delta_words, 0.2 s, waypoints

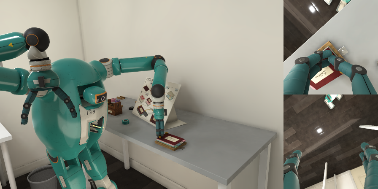R -305 214 656, 1 100 0, 96 -1 28, 126, tips 0 -75 146, 12 74 147, -12 74 147. L 67 488 1084, 0 100 0, 0 0 100, 0, tips 0 3 142, 12 -6 145, -12 -8 145. Base. Camera 539, -1 24 97, 100 6 0

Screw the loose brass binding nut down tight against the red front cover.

R right 1 tipaway 0i500500500m500500500 L right 1 down 1 away 1 tipaway 0 open 19t500517503i500487502m500489501 B500500500
